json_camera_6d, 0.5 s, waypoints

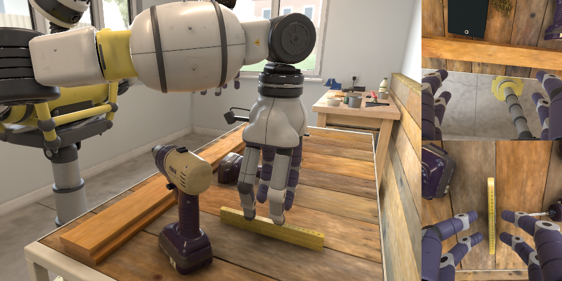R 129 137 618, -1 95 31, 46 -27 85, 54, tips 30 -45 235, 29 34 235, -29 32 235, -29 -35 235. L 45 -221 1168, -1 96 29, -39 27 -88, 202, tips 29 117 235, 29 -117 235, -29 -117 235, -29 117 235. Camera 1289, 1 -96 -30
{"right": {"position": [0.129, 0.137, 0.618], "rotation": [-0.887, -0.154, 0.435, 0.462, -0.266, 0.846], "gripper": 0.054, "thumb": [0.030, -0.045, 0.235], "index": [0.029, 0.034, 0.235], "middle": [-0.029, 0.032, 0.235], "ring": [-0.029, -0.035, 0.235]}, "left": {"position": [0.045, -0.221, 1.168], "rotation": [0.923, 0.121, -0.366, -0.385, 0.268, -0.883], "gripper": 0.202, "thumb": [0.029, 0.117, 0.235], "index": [0.029, -0.117, 0.235], "middle": [-0.029, -0.117, 0.235], "ring": [-0.029, 0.117, 0.235]}}

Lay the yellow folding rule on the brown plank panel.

{"right": {"position": [0.131, 0.151, 0.622], "rotation": [-0.885, -0.150, 0.440, 0.465, -0.264, 0.845], "gripper": 0.018, "thumb": [0.030, -0.027, 0.232], "index": [0.029, 0.019, 0.231], "middle": [-0.029, 0.019, 0.231], "ring": [-0.029, -0.019, 0.231]}, "left": {"position": [0.045, -0.221, 1.167], "rotation": [0.923, 0.122, -0.366, -0.386, 0.268, -0.883], "gripper": 0.202, "thumb": [0.029, 0.117, 0.235], "index": [0.029, -0.117, 0.235], "middle": [-0.029, -0.117, 0.235], "ring": [-0.029, 0.117, 0.235]}}
